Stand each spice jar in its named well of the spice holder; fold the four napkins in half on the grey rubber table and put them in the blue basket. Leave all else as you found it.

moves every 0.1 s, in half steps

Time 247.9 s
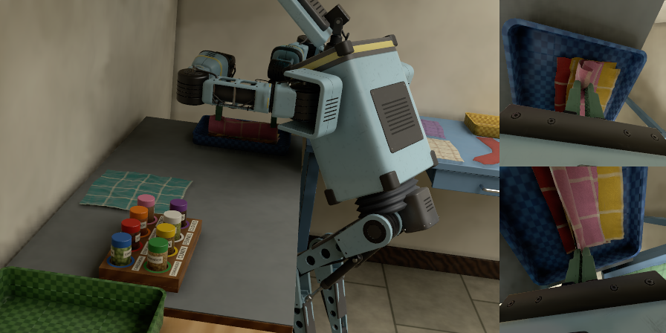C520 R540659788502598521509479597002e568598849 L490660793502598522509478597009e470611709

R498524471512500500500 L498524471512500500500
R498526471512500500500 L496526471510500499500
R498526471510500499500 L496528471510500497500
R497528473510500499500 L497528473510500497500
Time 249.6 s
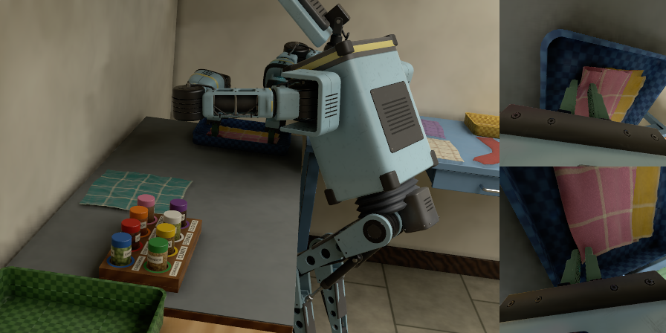C520 R538671775502595531509469595010e556603833 L488672780503595531509469595019e470617690

R500496484465500503512 L498496484465500503510
R498496484467500504500 L498498484465498503500
R498496484469500502500 L498496484467498504500
R499492490480500501500 L499490490479500503500
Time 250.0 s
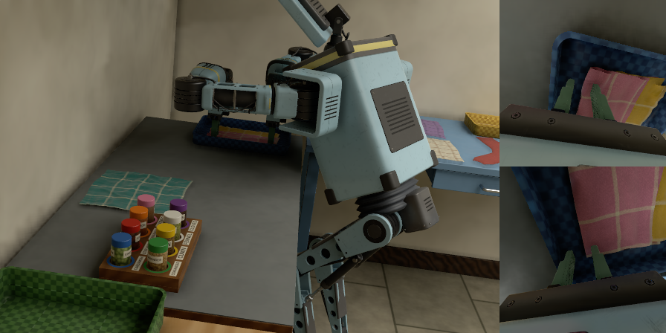C520 R538670771500600503509497599029e562609842 L488671776501600503509497600030e469614700

R501486496492500501500 L499484496
R500472498 L500474498
R500460500500500500503 L500460500500500500503
R505450507 L503450506
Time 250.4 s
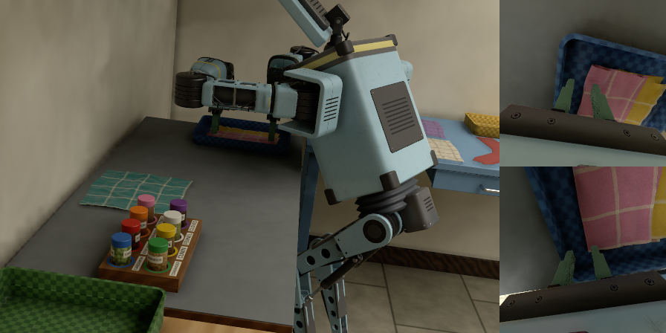C520 R538664771500600500509500600030e563607844 L488665776500600500510500600030e469611702

R510446513500500500506 L508446513500500500507e502466514
R515446522 L512446520
R517450524500500500503 L515450526
R517460524 L513460524
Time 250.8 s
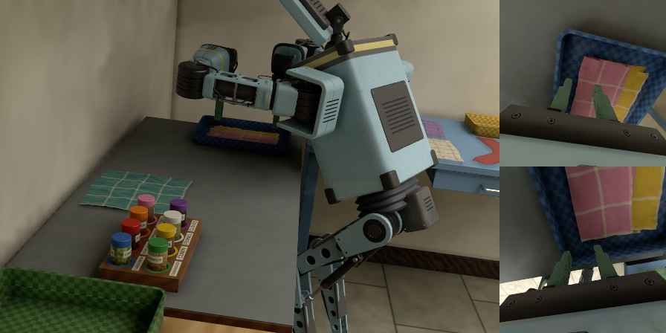C520 R541653775499600500509500600039e567600848 L490654780500600500510500600037e470604706

R514468518 L510466519500500500503
R509478511 L506478513
R505488507 L505488507
R501494504 L502494502
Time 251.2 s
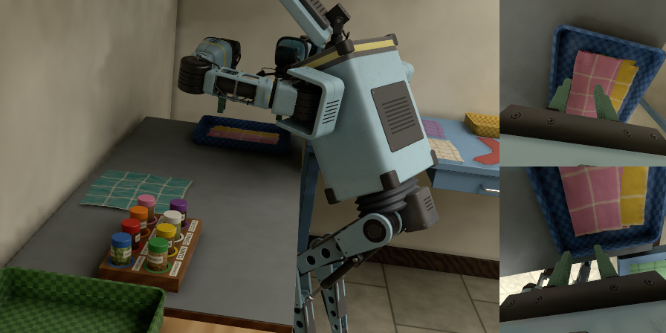C520 R543648778499600500509500600039e570598850 L492649783500600500510500600040e471602710

hold
R500500500
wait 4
R500502500
hold
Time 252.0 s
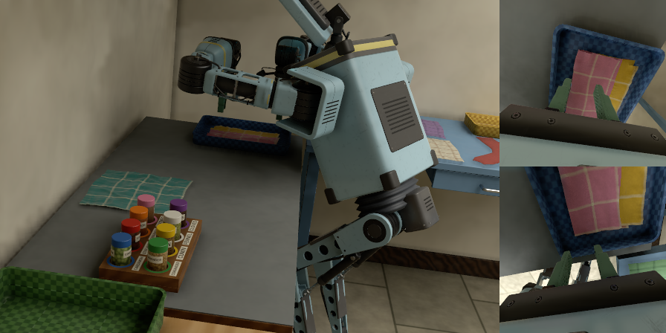C520 R543647778500600500509500600039e570598850 L492648783500600500510500600040e471602710

hold
hold
B500501501
B499505503
L500500500 B497511507
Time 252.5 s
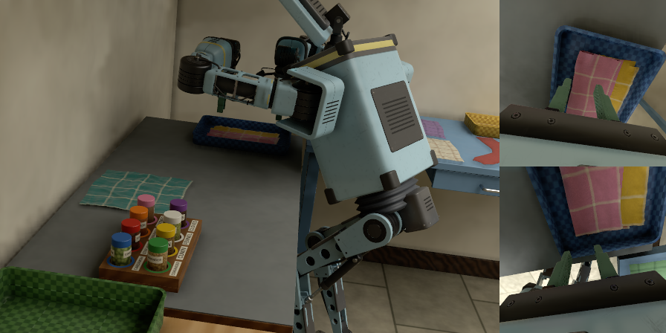C520 R543648778500600499509501600039e569598850 L492648782500600500509500600040e471602709

B495517511
B494521514
B492525517
B491529520
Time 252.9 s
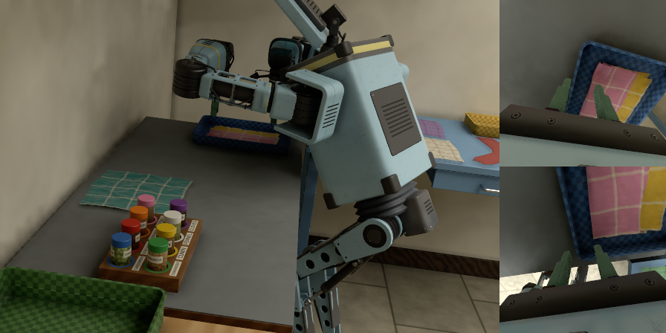C520 R537648764500600499504501600039e561598840 L486648767500600500504500600040e468602695

B491532522
B490535523
B489536524
R500500498 B489536524
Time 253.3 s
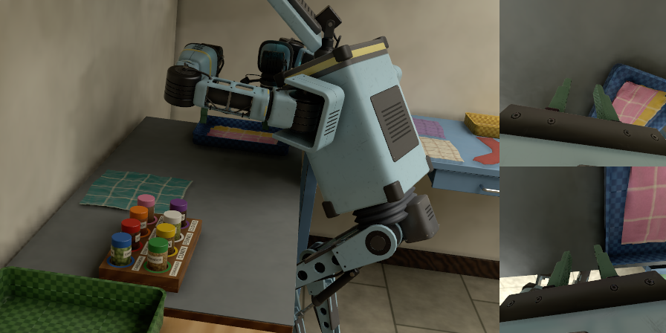C520 R529648744500600500497500600039e548598822 L478648743500600500497500600040e466602671

B489536524
B490535523
B490532522
B491529520
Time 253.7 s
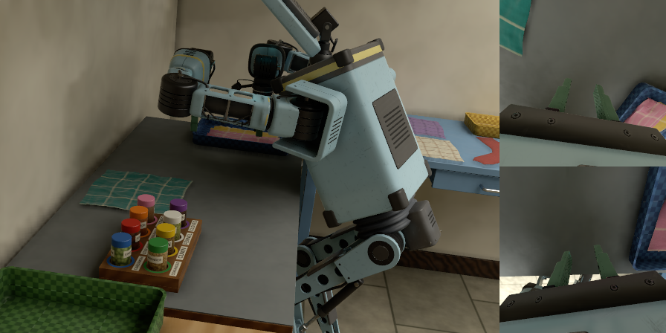C520 R524648727500600500491500600039e537598803 L473648722500600500491500600040e465602647

B493525518
B494521515
B495517511
B497512507
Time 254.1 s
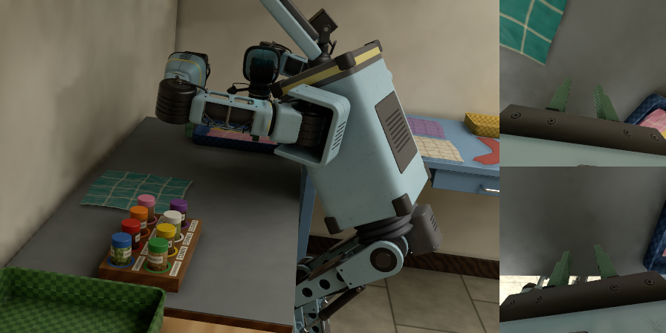C520 R520648713500600500486500599039e530598790 L469648706500600500487499599040e466602631

B499506504
B500502502
B499504501
B499510502
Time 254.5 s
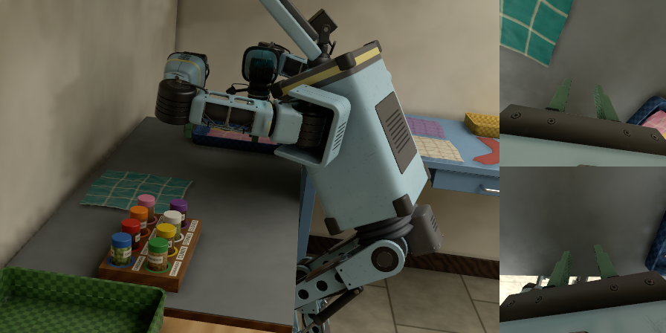C520 R520648711500600499486501599039e528598788 L469648704500600500486500599040e465602628

B499516504
B499521506
B498525507
B497529508
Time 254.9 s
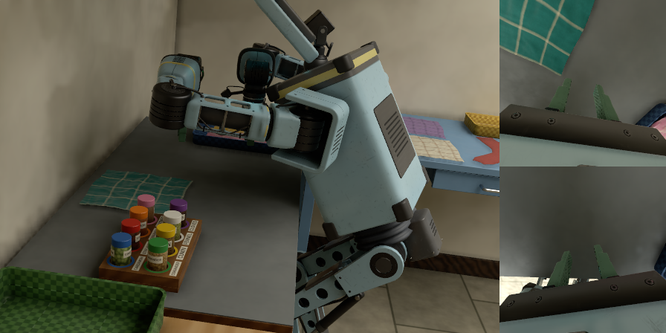C520 R516648700500600499484501599039e524598779 L465648692500600500484500599040e463601618

B497532509
B497534510
B498535511
B497537511
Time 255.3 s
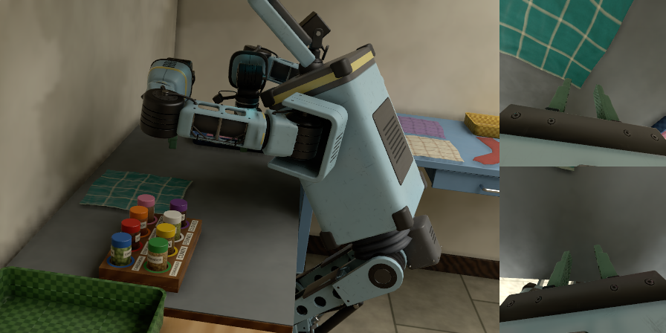C520 R511648686500600500481500598039e516598763 L461648677500600500481500598040e461602600

B497537510
B497536510
B497535510
B497533510
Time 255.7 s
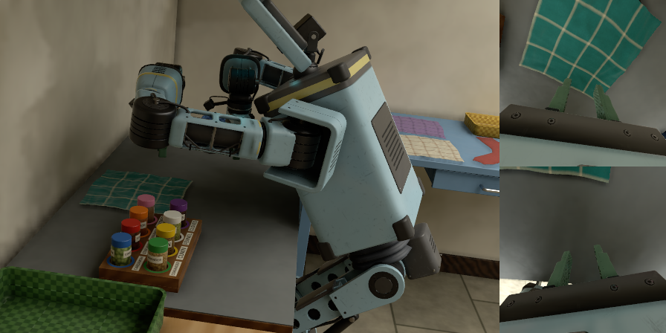C520 R505648666500600500478500597039e508598745 L455648655500600500478500598040e458602581

B498530509
B498527508
B498523506
B499519505
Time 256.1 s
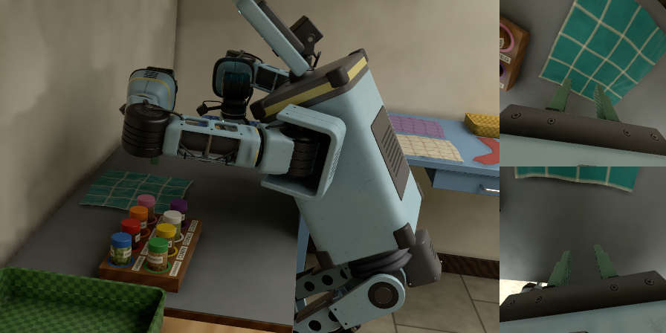C520 R502648654500600500476500597039e503598732 L452648641500600500476500597040e456602567

B499514504
B499509503
hold
hold
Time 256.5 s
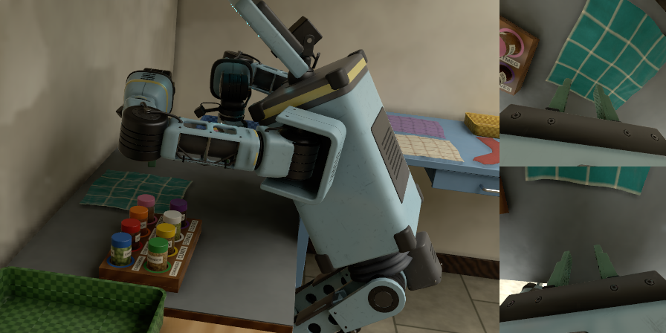C520 R501648650500600500475500597039e501598727 L451648637500600500475500597040e456602561

hold
hold
hold
R495502495500502500500 L494502497500502500500
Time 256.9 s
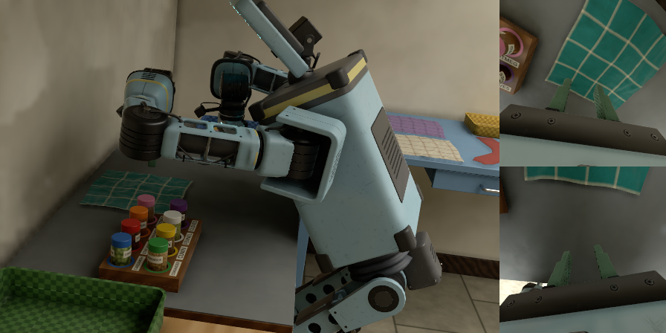C520 R501648650500600500475500597039e501598727 L451648638500600500475500597040e456602562

R487504490500504500500 L486504496500504500500
R476508481500508500500 L473510494500508500500
R465512471500512500500 L461514491500512500500
R456516464500516500500 L451516487500516500500
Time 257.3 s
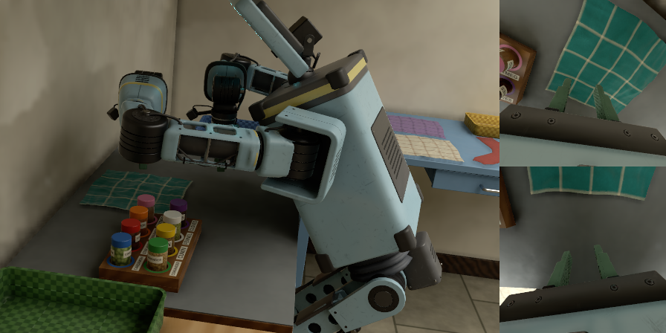C520 R496649646500600500481500598039e499599723 L446650636500600500481500598040e456603561

R451518461500518500500 L445518487500518500500
R449518459500518500500 L443518486498518500500
R449516459500518502500 L443518488498520500500
R449518459500518502500 L443518488500520500500
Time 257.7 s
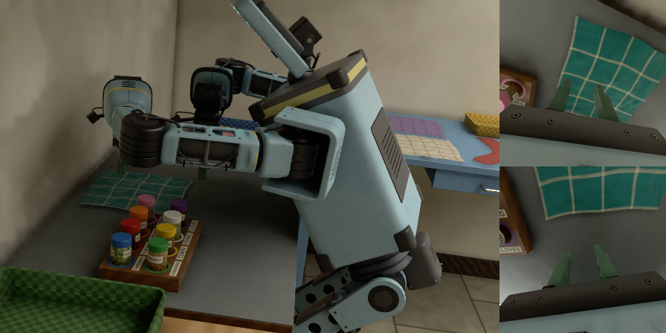C520 R485653638500600500494500600039e496601714 L434654634500600500495500600040e456605561

R449518459500518500500 L445520487500518500500
R449520461500520500500 L449524487500518502500
R452526465500518502500 L453528490500516502500
R456536470500510502500 L456536494
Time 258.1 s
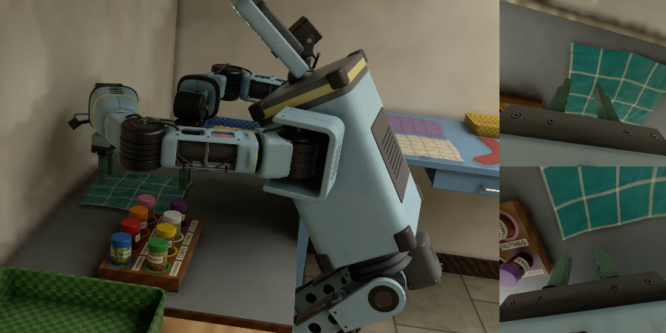C520 R473659629500600500509500600039e494604704 L421660631500600500509500600040e455608562

R461544477 L462542495500504500500
R468542484 L472540496
R477536489 L480534497
R487524494 L488524500
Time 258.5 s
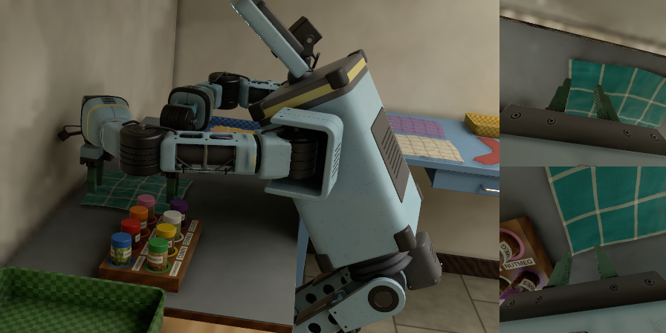C520 R467666626500600500509500600039e494609698 L416668630500600500510500599040e455612564

R492516497 L492514499
L496506499
R498502498
hold
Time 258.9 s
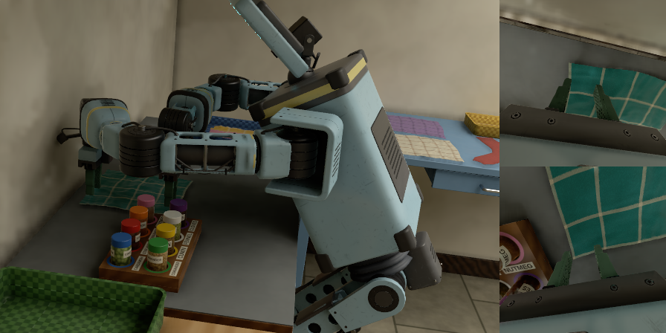C520 R466668625500600500509500600039e494610697 L415670630500600500510500600040e455613565

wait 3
R500500502
R500498502
hold
hold
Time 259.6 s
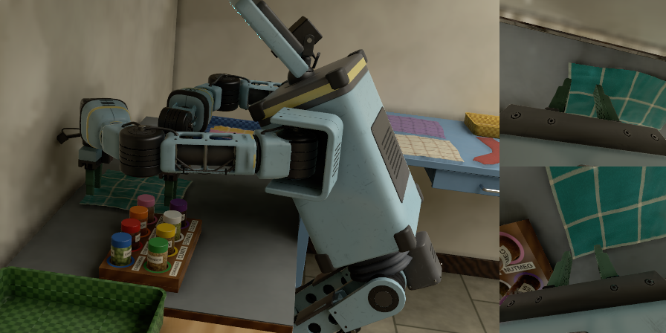C520 R466668625500600500509500600039e494610697 L415670630500600500510500600040e455613565

hold
R498516502500502500500 L500514500
R496530503 L502530498
R496532503 L502534498
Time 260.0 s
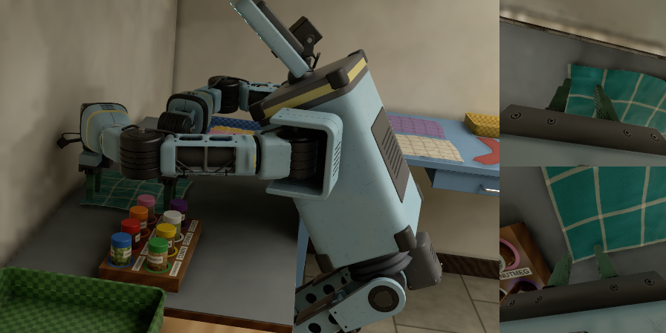C520 R465672626500600500510500600039e494611697 L415674630500600500510500600040e455614565

R497528504 L500526498
R500520502 L500520500
R500514500 L500514500
R500508500 L500508500
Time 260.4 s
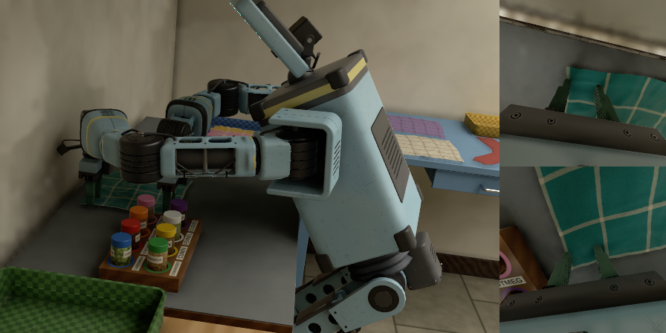C520 R465676626500600500510500599039e494614697 L415677630500600500510500600040e455617565

R500506500 L500506500
hold
hold
R499504504500500500495 L499504504500500500495
R501504508 L501504506
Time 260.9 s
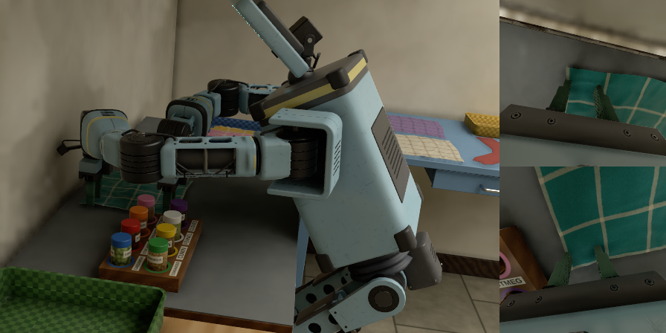C520 R465676626500600500510500599035e494614697 L415677630500600500510500600035e455617565

R501504510500500500495 L501504508500498500495
R500504512 L500504512
R500504512500500498495 L500504512500500500495
R500504512 L502504512
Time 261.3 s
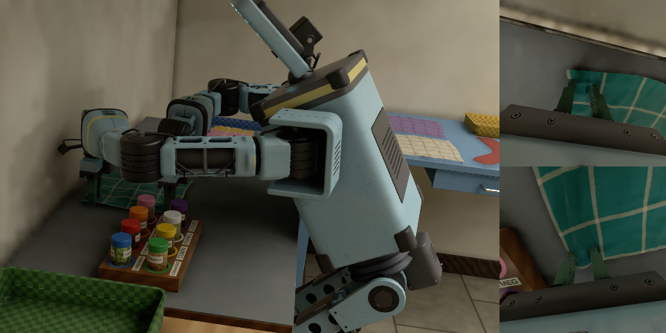C520 R466676628500600500510500599025e494614699 L415677632500600500509500600025e455617567

R501504510500500500495 L502504512500500500495
R500504512 L500504512
R500504512502500500495 L501504510500500500495
R501504510 L501504510
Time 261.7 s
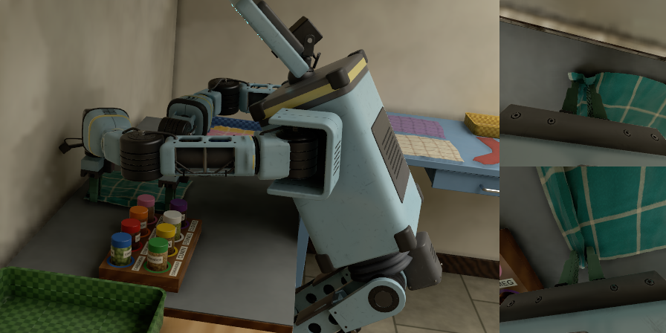C520 R466676630500600500510500599015e494614701 L416677634500600500509500600015e455617568

R501504506500500500495 L501504506500500500495
hold
R500504502500500498497 L500504502500500498497
hold
